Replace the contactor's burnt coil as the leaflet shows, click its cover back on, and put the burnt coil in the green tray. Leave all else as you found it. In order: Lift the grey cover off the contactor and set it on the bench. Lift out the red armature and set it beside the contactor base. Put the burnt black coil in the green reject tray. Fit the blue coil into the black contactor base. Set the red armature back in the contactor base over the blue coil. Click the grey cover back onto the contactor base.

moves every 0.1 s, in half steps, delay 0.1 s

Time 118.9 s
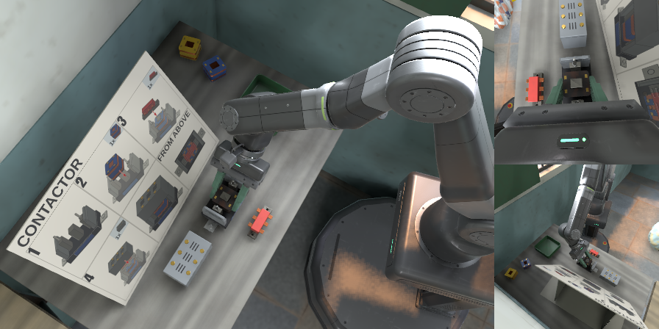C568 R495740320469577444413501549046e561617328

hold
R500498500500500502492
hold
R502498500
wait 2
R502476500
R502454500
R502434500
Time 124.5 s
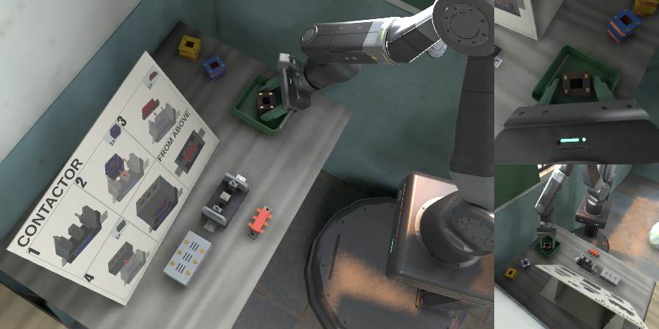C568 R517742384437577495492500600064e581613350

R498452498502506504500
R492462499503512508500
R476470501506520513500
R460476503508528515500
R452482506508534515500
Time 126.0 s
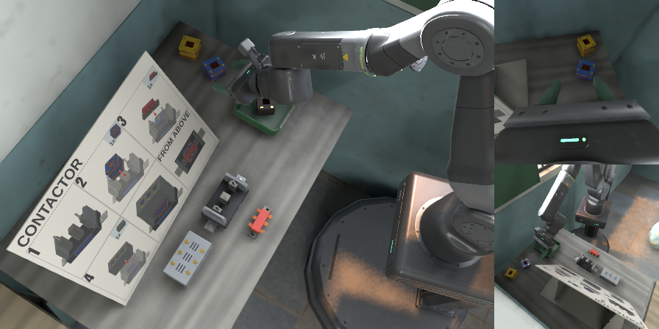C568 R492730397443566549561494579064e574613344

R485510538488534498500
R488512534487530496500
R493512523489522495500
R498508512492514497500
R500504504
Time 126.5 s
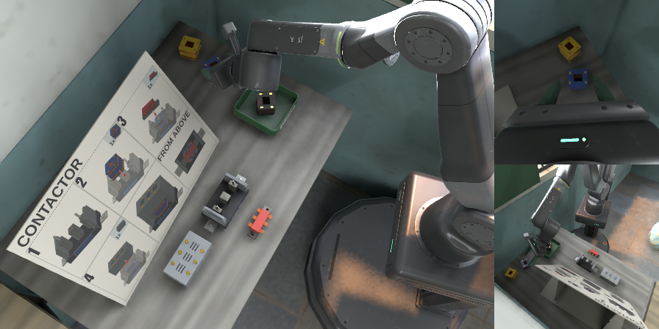C568 R488733406462574555582499558064e568619348

hold
hold
hold
R497520508500502502491
R492542517
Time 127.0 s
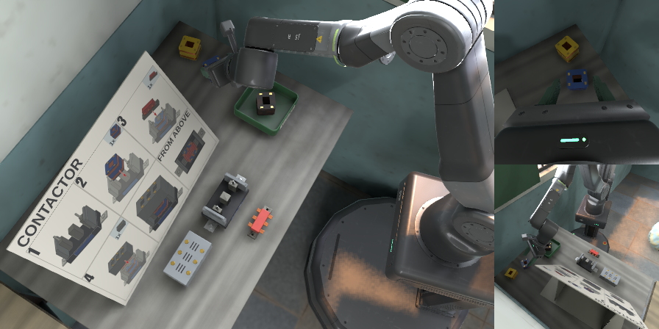C568 R488734407462575555582500557064e567620349

R488550520
R490538515
R497520506
hold
hold
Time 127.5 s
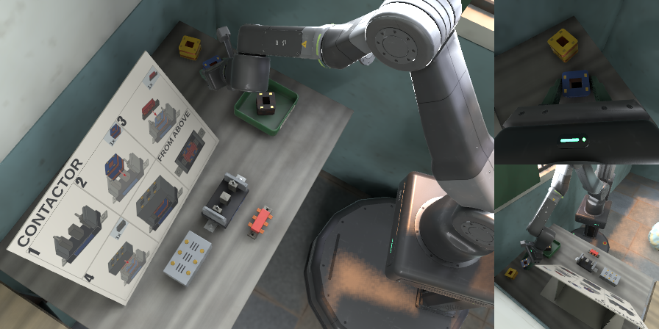C568 R485744410463575555583500556055e562627353

R500498498500500500485
hold
hold
hold
hold
hold
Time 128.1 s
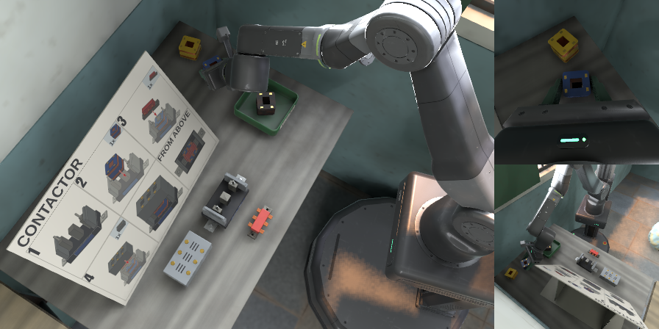C568 R485744410463575555583500556055e561627353

hold
hold
hold
R502498500500500500492
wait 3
R502480498
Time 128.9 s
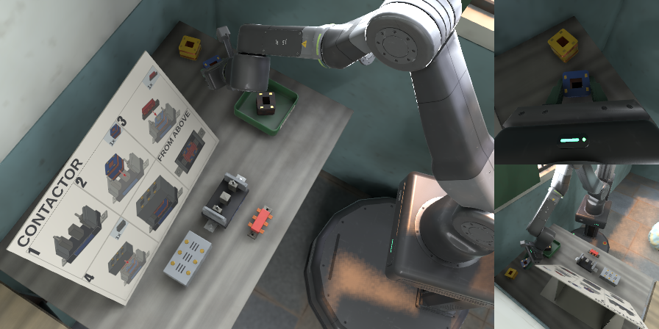C568 R485744411463575555583500556046e562627354

R501460496502498500500
R503448490506490503500
R506448481513480506500
R512452466515472508500
R516456450515466508500
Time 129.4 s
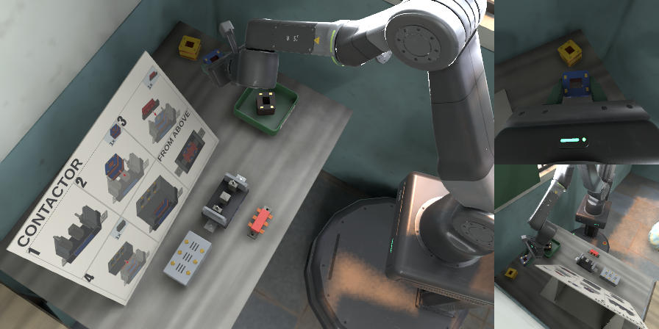C568 R486733408455570555577499564046e566621350

R517464439513462506500
R516472434511462505500
R514478432508462503500
R513482430508460503500
R513486430506460503500
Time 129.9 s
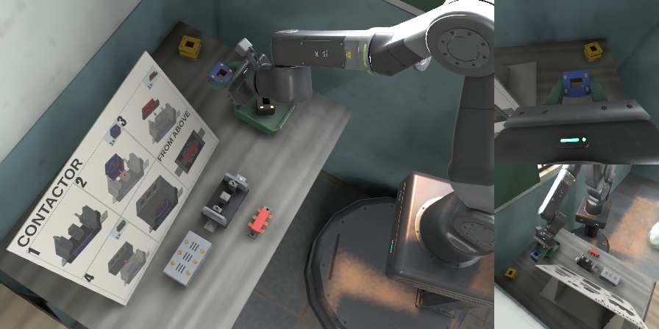C568 R490726392435562543551494586046e576612343

R513490430502460502500
R511492428502460502500
R510492430502460502500
R510492430502460502500
R508492431500460500500
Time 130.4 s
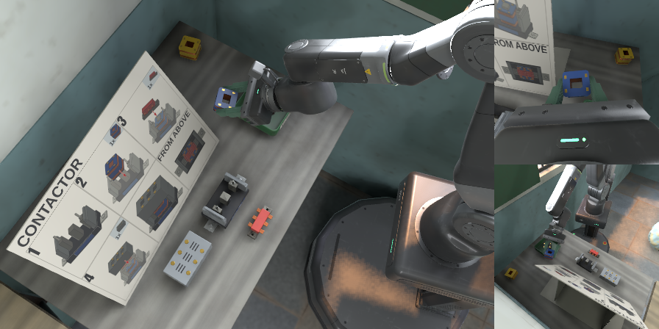C568 R493723371421560515513491599046e581607337

R508494431500462498500
R508494433500460498500
R506496435500460498500
R506498435500460496500
R504498435500460496500
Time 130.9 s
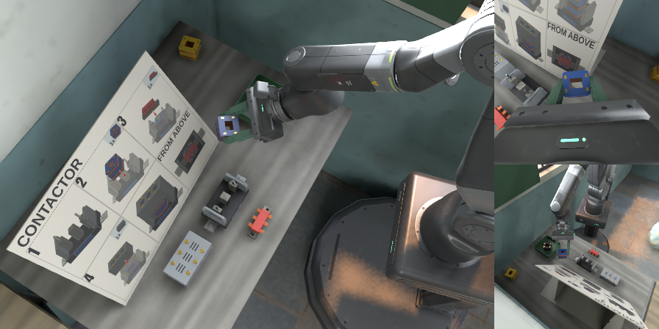C568 R494723353423562486476492597046e582606334

R504498437501460494500
R505500439501462494500
R505500441501462494500
R505500441501462492500
R503500443501460492500
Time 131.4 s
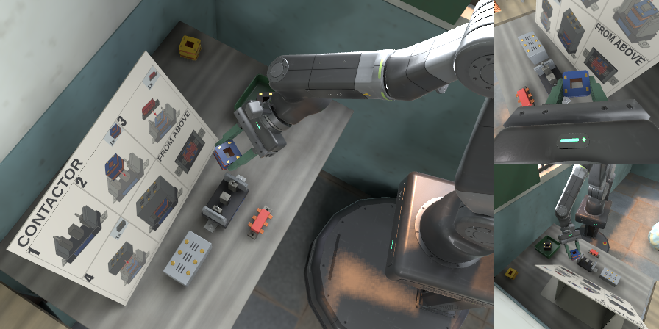C568 R495723337436567461443494582046e579607331

R503502443501460492500
R504504447503462490500
R502506449505464489500
R502506453505466491500
R502506464503472492500
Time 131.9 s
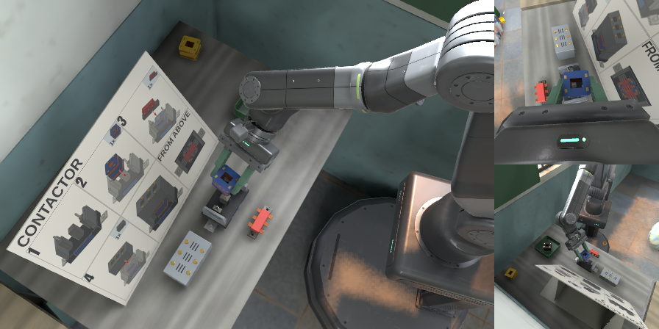C568 R495724325457572446420498560046e574609328

R501506476501480494500
R501504488501490496500
R501500496
hold
hold
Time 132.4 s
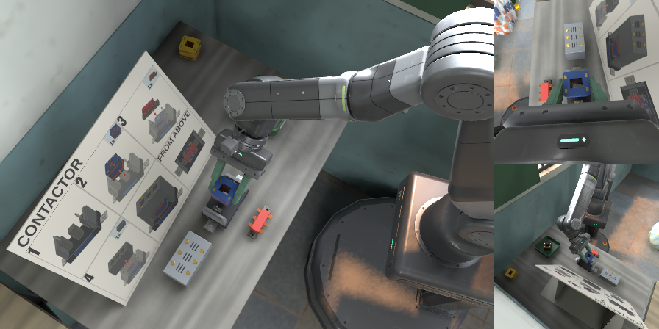C568 R495726320467575442413500550046e570611326

R502514500
R502530500498498502500
R500536500
R500532502
R502530500
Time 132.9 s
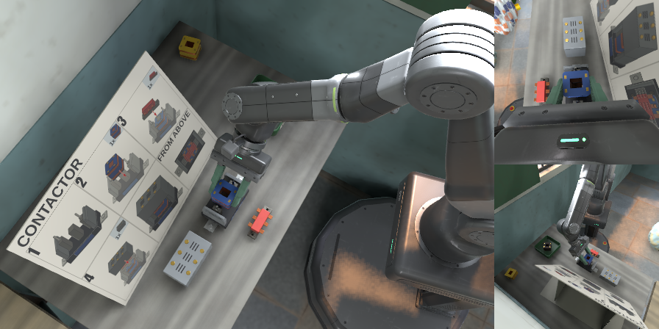C568 R495733321467574441413500549046e565614328

R502530500
R502526500
R502522500
R502512500
hold
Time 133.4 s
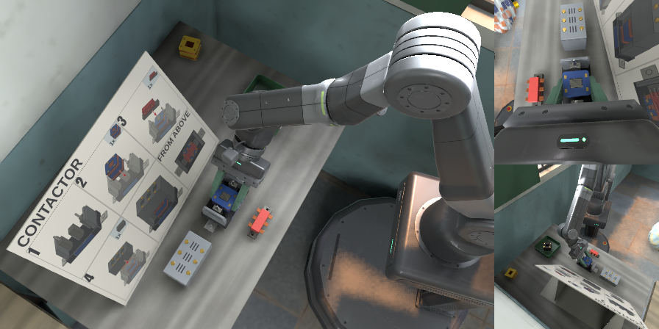C568 R495739320467574441413500549046e561617329

R502498500
hold
hold
hold
R502498500500500500518
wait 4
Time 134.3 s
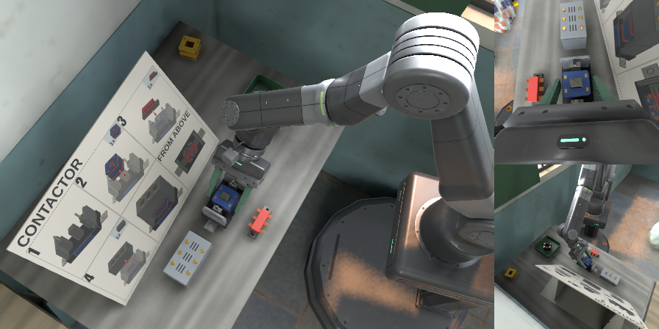C568 R495740321467574442413500549064e561618330

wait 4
R502478500
R502454500
R504426500502500500500
R512412499502500500492
R538418497502500500500
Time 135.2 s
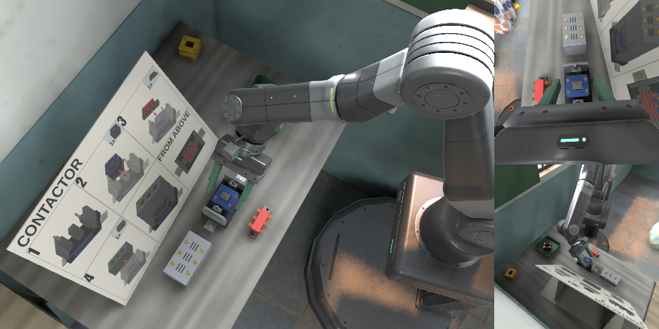C568 R495728321467575442413500549064e570611326

R564440494502500498500
R581478488504500498500
R586518481504500498500
R568554476504500498500
R543572473504498498500
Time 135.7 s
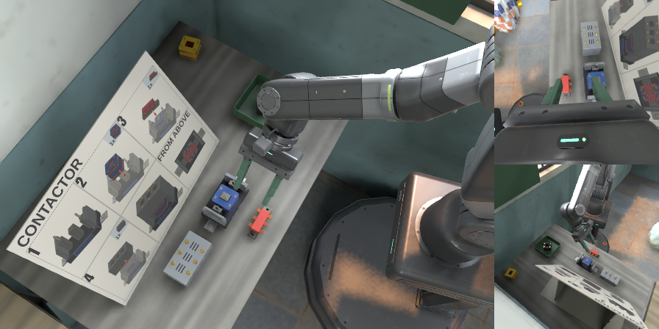C568 R511720318468576444413500550056e583603322

R519568473
R506550481502500498500
R501526490
hold
hold
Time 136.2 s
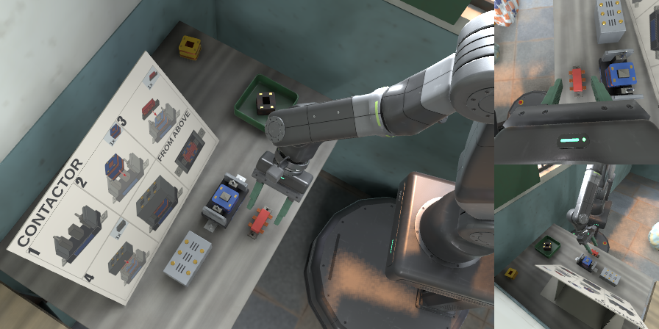C568 R516735313469578445413500549056e575607323

hold
R500498500
hold
R500498500
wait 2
R497520494502500500491
R494538487
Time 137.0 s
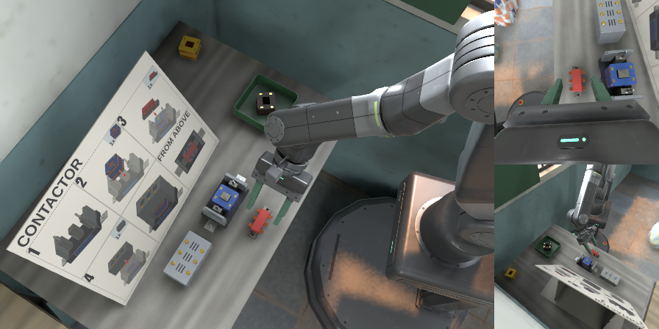C568 R516736312469578446413500549056e574608323

R492542483
R494532487
R497518492
hold
hold
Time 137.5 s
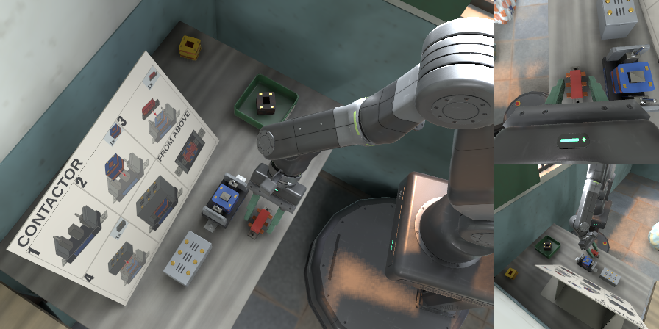C568 R514744310470579446413500549047e567612323

R502498500500500502485
hold
hold
hold
R502498500500500500492
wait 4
R504498500
hold
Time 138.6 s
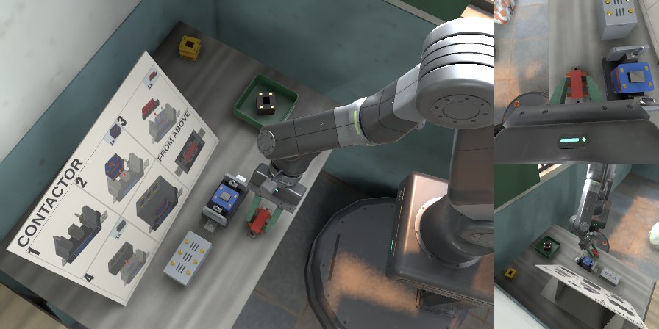C568 R514744310469578446413499549038e567612323

hold
hold
R502482500
R502462500
R496438502
R487422508
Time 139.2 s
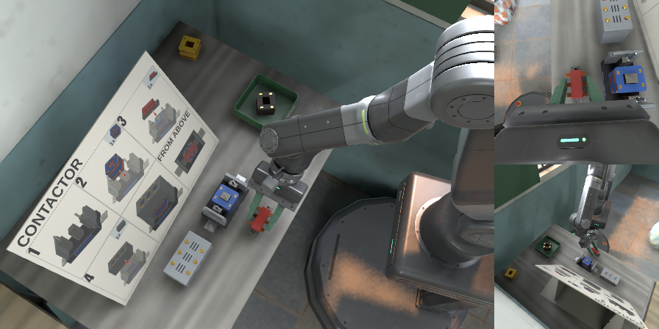C568 R515739310469578446413500549038e571610322

R466418520
R447428531
R432452539
R430476539
R443500531
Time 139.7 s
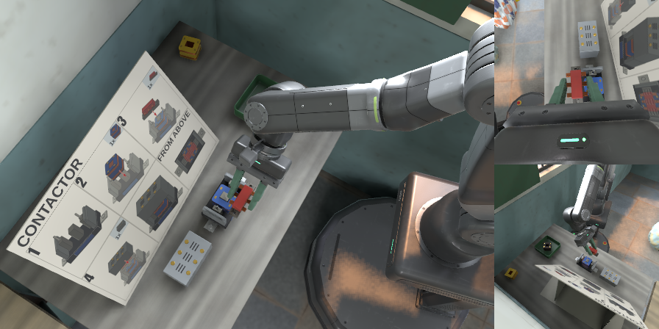C568 R500721318470579446413500549038e576607322

R464514521
R485512508
hold
hold
hold
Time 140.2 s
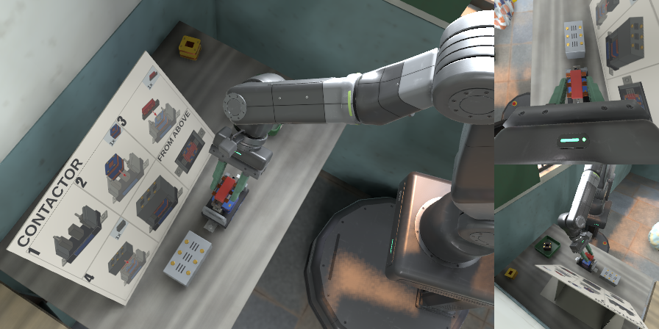C568 R495723321469578446413499549038e572609324

R502500500
R502504502
R502508502
R500510500
R500510500
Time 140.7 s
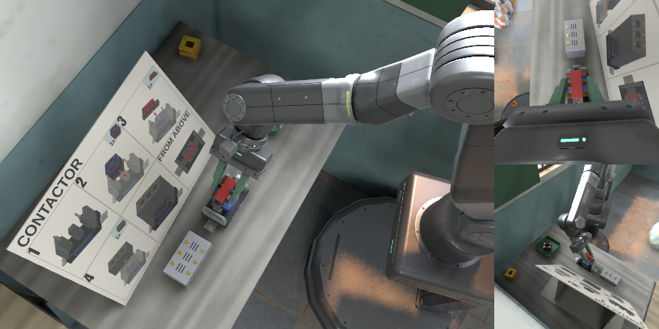C568 R495725321469578446413500549038e571610324

R502508500
R502508500498500500500
R502510500
R502510500
R502510500
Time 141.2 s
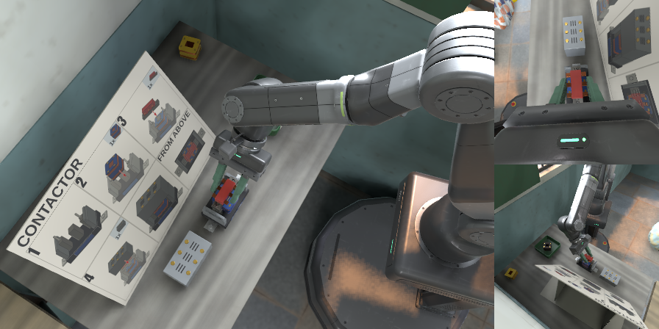C568 R495728321469578446413500549038e568611325

R502506500
R502502500
hold
hold
R502500500500500500519
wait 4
